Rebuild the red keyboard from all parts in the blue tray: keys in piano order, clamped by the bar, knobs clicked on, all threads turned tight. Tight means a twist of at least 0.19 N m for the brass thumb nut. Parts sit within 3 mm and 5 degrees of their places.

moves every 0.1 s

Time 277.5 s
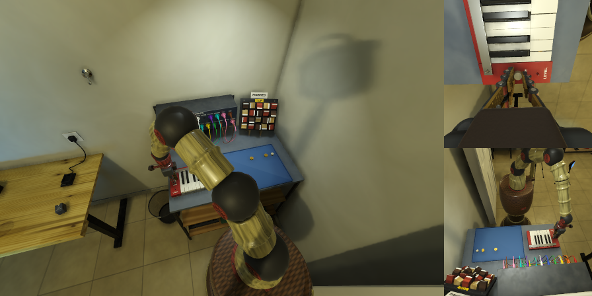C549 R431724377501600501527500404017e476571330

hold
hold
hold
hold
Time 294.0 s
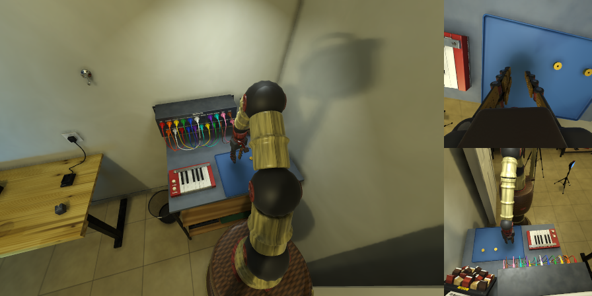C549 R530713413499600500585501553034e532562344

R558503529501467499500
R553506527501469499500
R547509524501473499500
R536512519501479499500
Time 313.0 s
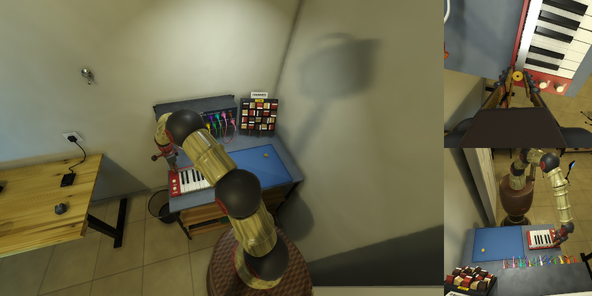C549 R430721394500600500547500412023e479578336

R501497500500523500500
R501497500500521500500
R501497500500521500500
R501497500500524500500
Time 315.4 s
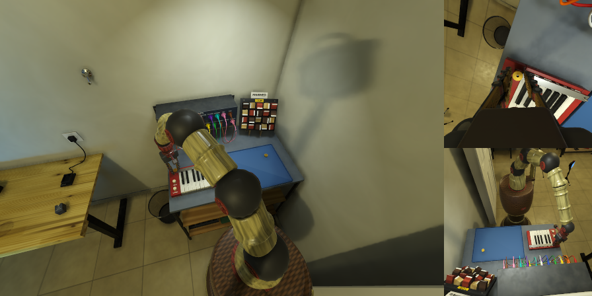C549 R430720395500600500569500572029e479578336

R501499499500436501500
R502498500500436500500
R501498500500435500500
R501498500500435500500
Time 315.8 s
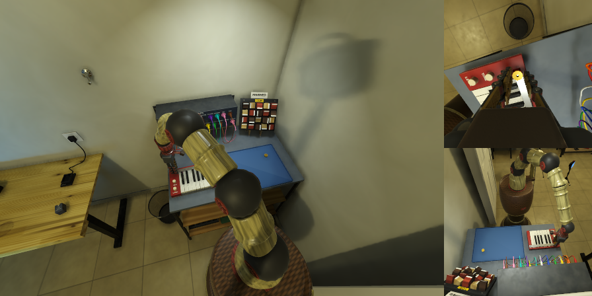C549 R429720395500600500488500599029e479579336

R501498499500436501500
R501498499500436501500
R501498499500435501500
R501499499501435500500
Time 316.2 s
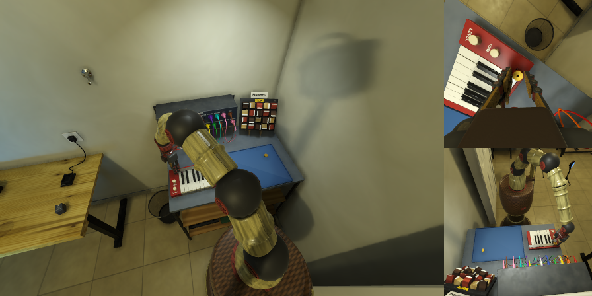C549 R429720395500600500422500562029e479579336

R501498499501435500500
R501498499500438500491
R501498500500450501500
R502498500500466501500
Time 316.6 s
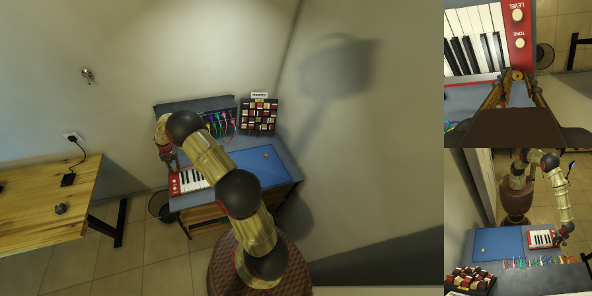C549 R429720395500600500404500474029e479578336

R502498500500482500500
hold
hold
hold
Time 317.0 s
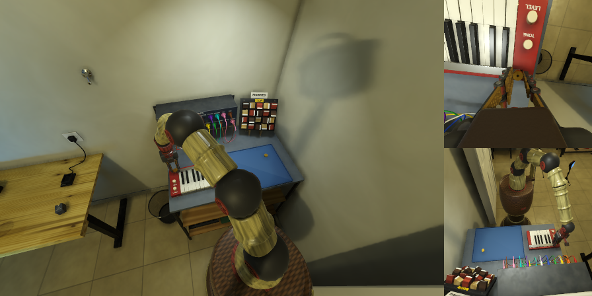C549 R429720395500600500409500459024e479578336

R501498499500500501495
Re495502505
hold
hold
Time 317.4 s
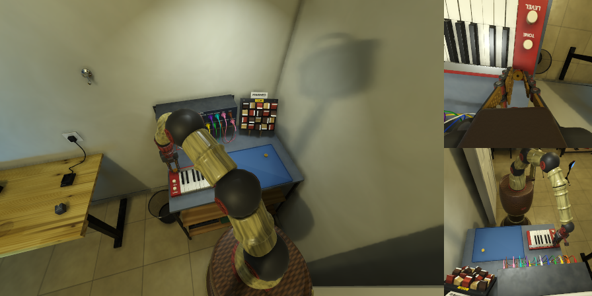C549 R429720395500600500409500458023e479578336

hold
R501499500500511500500
R501499500500523500500
R501499500500541500500
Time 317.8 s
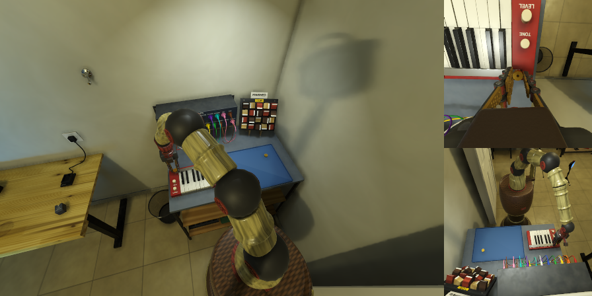C549 R429720395500600500404500472023e479578336

R501499500500554500500
R501499500500562500500
R501499500500564500500
R501499500500565500500
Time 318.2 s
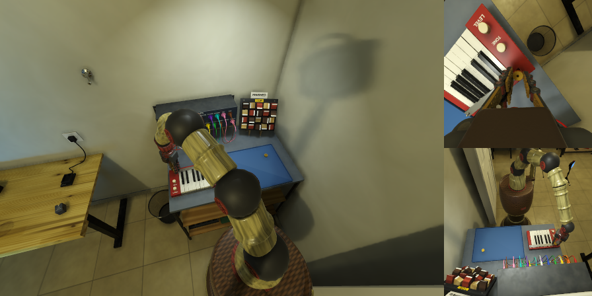C549 R429720395500600500408500539023e479578337

R501499500500565500500
R501499500500565500500
R501499500500564500500
R502499500500564500500
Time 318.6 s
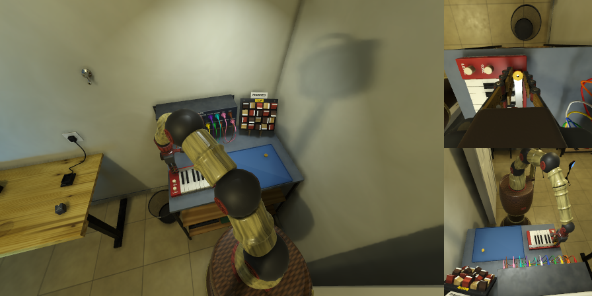C549 R429720395501600500483500599023e479578337

R502499500500565501500
R502499500500565501500
R502499500500565500500
R502499499500565500500
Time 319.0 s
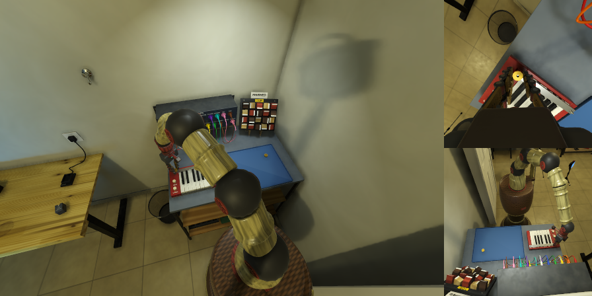C549 R429720395500600500557500582023e479578337

R502499499500565500500
R502499499500564500500
R501499499500564500500
R501499499500565500500
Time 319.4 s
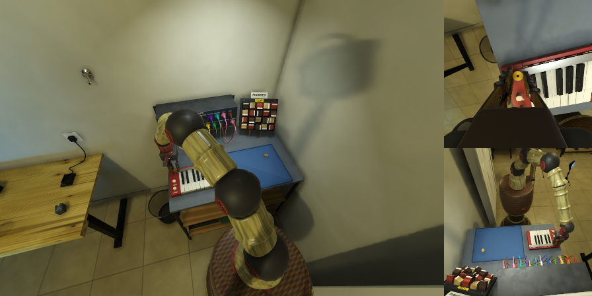C549 R430721395500600500600500496023e479578336

R501499499500565500500
R501499499500565500500
R501499499500564500500
R501499499500564500500
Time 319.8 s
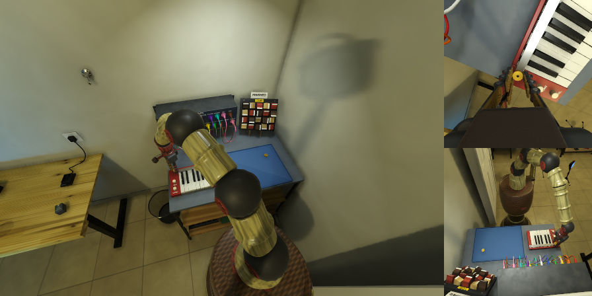C549 R429721395500600500560500420023e479578336

R501499499500565500500
R501499499500565500500
R501499500500562500500
R501499500500550500500
